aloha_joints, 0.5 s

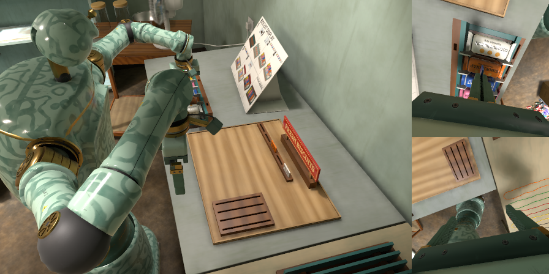R joints 141 57 -98 122 -102 125 -158, 369 -243 314, 0 0 -100, 0 -100 0, 110. L joints 94 76 -80 123 128 -122 5, 404 370 138, 0 12 -99, -99 -10 -2, 3. Torso joints 273. Base. Camera 400 -735 838, 5 75 -66, 99 -10 -3
[1.636, 1.321, -1.399, 2.151, 2.237, -2.136, 0.091, 0.03, 2.458, 1.002, -1.716, 2.124, -1.776, 2.190, -2.765, 1.00, 0.273, 0.000, 0.000, 0.000]

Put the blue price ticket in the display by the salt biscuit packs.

[1.637, 1.323, -1.399, 2.153, 2.238, -2.136, 0.092, 0.00, 2.460, 1.002, -1.714, 2.126, -1.775, 2.191, -2.763, 1.00, 0.273, -0.013, 0.008, 0.004]
